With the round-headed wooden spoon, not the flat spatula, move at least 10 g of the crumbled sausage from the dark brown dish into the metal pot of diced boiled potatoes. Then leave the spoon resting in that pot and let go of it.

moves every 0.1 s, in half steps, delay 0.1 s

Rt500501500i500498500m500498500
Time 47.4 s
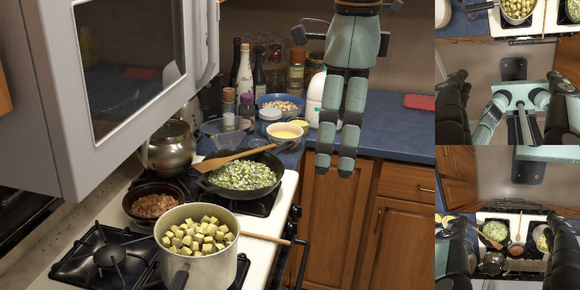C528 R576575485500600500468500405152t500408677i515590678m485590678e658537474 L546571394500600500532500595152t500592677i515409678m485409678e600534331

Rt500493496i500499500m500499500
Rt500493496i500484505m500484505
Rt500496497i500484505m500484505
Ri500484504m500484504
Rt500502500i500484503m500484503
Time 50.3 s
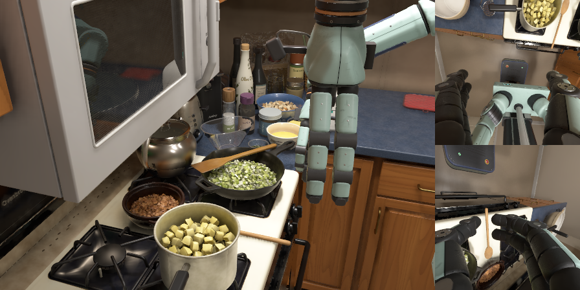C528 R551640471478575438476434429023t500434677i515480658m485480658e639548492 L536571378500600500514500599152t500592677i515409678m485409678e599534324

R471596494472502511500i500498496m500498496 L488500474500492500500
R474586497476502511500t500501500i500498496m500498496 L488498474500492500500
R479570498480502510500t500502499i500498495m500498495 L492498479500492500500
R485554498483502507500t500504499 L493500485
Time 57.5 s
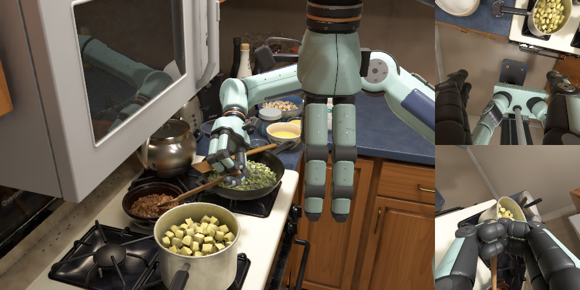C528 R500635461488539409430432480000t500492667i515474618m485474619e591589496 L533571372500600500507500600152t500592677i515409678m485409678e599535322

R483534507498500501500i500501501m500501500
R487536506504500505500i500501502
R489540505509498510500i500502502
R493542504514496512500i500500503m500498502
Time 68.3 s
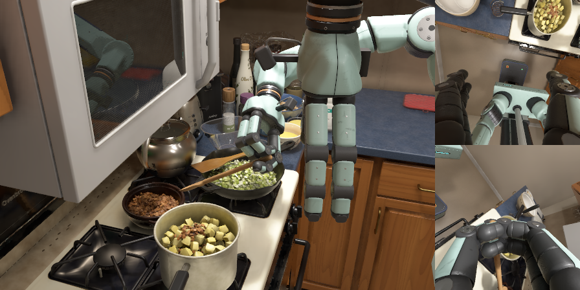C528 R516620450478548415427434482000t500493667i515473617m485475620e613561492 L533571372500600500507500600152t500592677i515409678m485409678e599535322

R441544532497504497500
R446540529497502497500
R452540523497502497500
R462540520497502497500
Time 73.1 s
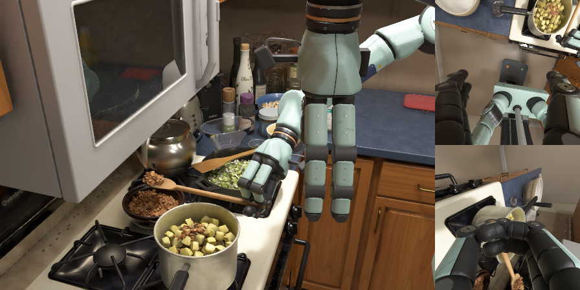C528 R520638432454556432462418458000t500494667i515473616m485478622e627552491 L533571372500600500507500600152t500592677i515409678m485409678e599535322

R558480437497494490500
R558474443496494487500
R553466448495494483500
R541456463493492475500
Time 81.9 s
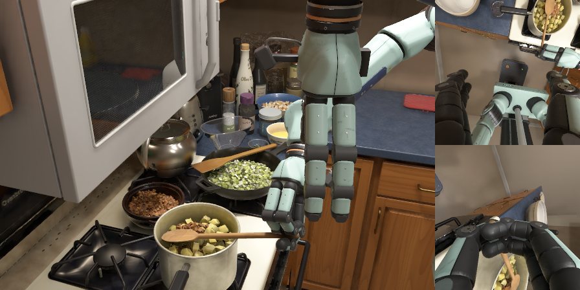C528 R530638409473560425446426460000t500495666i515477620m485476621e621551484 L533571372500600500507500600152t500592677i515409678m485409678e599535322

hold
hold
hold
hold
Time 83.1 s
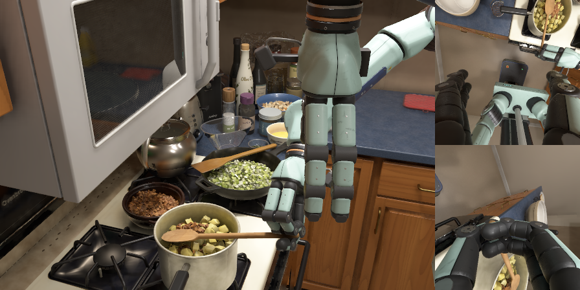C528 R530638409473560425446426460000t500495666i515477620m485476621e621551484 L533571372500600500507500600152t500592677i515409678m485409678e599535322

hold
hold
hold
hold
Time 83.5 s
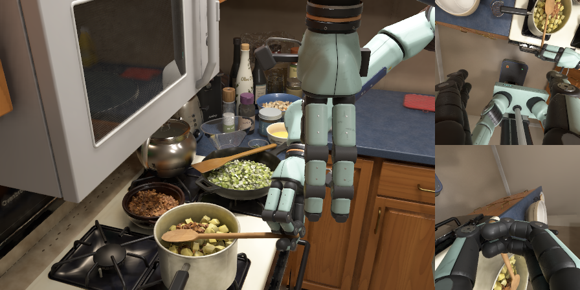C528 R530638409473560425446426460000t500495666i515477620m485476621e621551484 L533571372500600500507500600152t500592677i515409678m485409678e599535322

hold
hold
hold
hold
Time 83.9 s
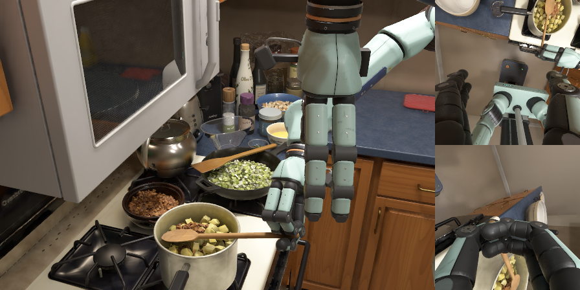C528 R530638409473560425446426460000t500495666i515477620m485476621e621551484 L533571372500600500507500600152t500592677i515409678m485409678e599535322

hold
hold
hold
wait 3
Rt500502497i500497499m500499498
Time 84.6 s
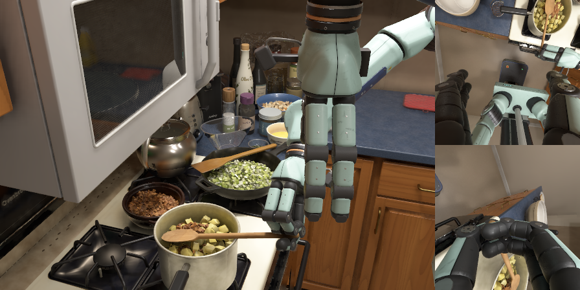C528 R530638409473560425446426460000t500495666i515477620m485476621e621551484 L533571372500600500507500600152t500592677i515409678m485409678e599535322

Rt500491500i500494498m500498497
Rt500483505i500494499m500497496
R500500500499500498500t500479509i500494499m500496496
Rt500479508i500498499m500498498
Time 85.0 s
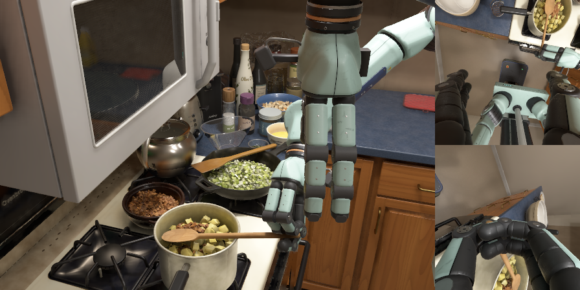C528 R530638409473561425445426460000t500482669i515472619m485474617e621551484 L533571372500600500507500600152t500592677i515409678m485409678e599535322

Rt500478507i500502500m500501502
Rt500482503i500504501
Rt500486501m500502503
Rt500490499
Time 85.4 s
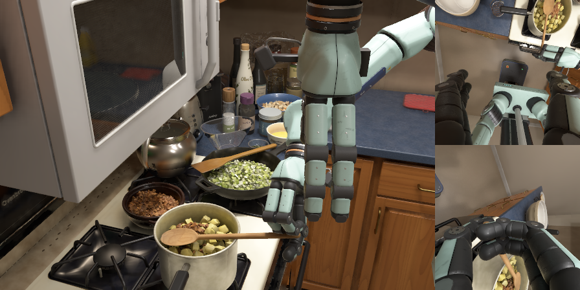C528 R530638409473561425445427461000t500457678i515473619m485474618e621551484 L533571372500600500507500600152t500592677i515409678m485409678e599535322

Rt500492498i500501500m500501501
Rt500492498
Rt500492498
Rt500492497
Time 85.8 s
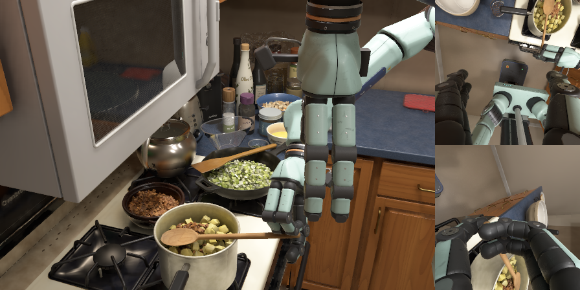C528 R530638409473561425445427461007t500445675i515474619m485475619e621551484 L533571372500600500507500600152t500592677i515409678m485409678e599535322

Rt500494498
hold
hold
hold
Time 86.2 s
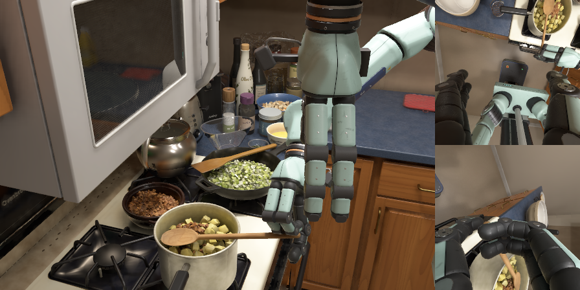C528 R530638409473561425445427461013t500439673i515474619m485475619e621551484 L533571372500600500507500600152t500592677i515409678m485409678e599535322

R506494500501500502500
R515488502
R526478505
R534470511
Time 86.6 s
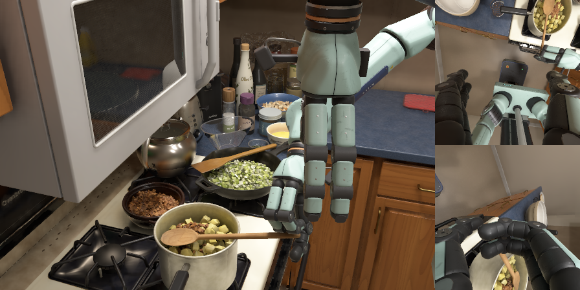C528 R532637409473561425445426460013t500439673i515474619m485475619e625549484 L533571372500600500507500600152t500592677i515409678m485409678e599535322

R545462518
R554458526
R560454534500498500500
R564452539
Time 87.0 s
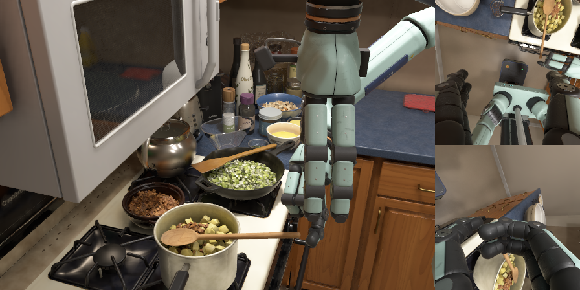C528 R544627415472560425446426460013t500439673i515475619m485475619e640543482 L533571372500600500507500600152t500592677i515409678m485409678e599535322

R562454540
R558456541
R549462539
R539470534
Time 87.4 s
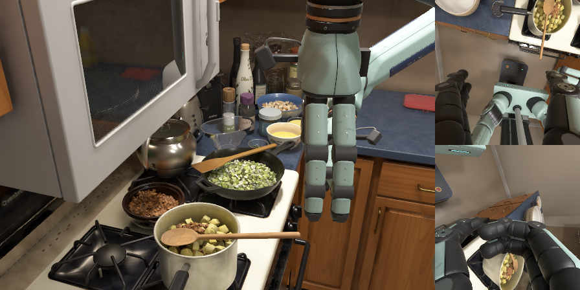C528 R556618423472560425446426460013t500439673i515475619m485475619e656538477 L533571372500600500507500600152t500592677i515409678m485409678e599535322

R523484520
hold
R500500500
hold
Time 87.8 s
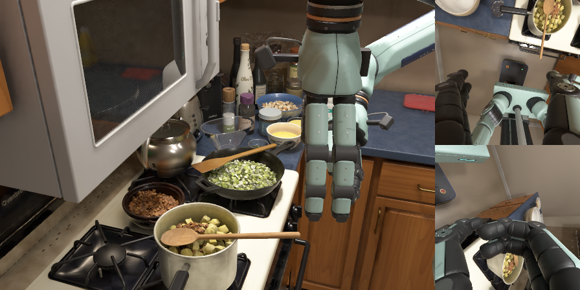C528 R559616426473560425446426460013t500439673i515475619m485475619e659537476 L533571372500600500507500600152t500592677i515409678m485409678e599535322

hold
hold
hold
hold
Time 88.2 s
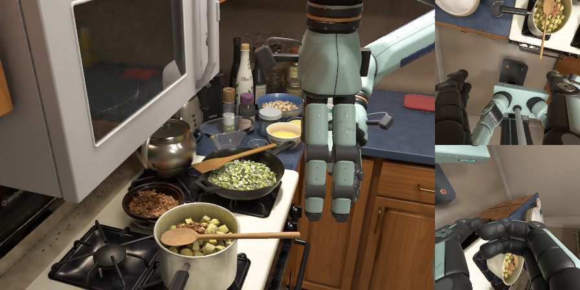C528 R559615426473560425446426460013t500439673i515475619m485475619e659537476 L533571372500600500507500600152t500592677i515409678m485409678e599535322

hold
hold
hold
hold
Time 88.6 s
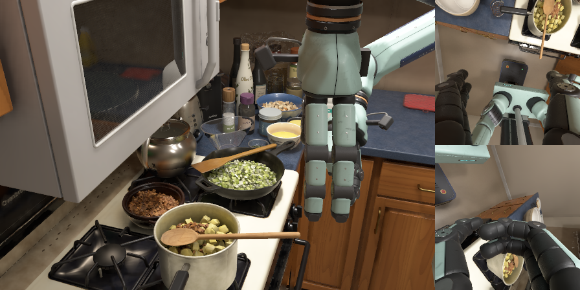C528 R559615426473560425446426460013t500439673i515475619m485475619e659537476 L533571372500600500507500600152t500592677i515409678m485409678e599535322

hold
hold
hold
hold
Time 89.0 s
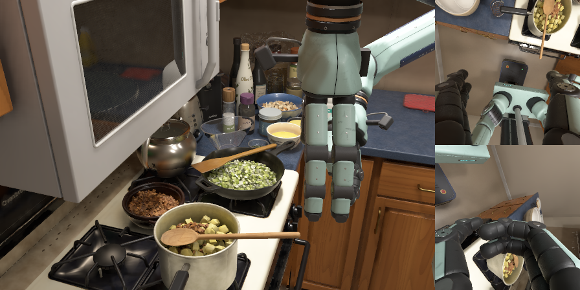C528 R559615426473560425446426460013t500439673i515475619m485475619e659537476 L533571372500600500507500600152t500592677i515409678m485409678e599535322

done
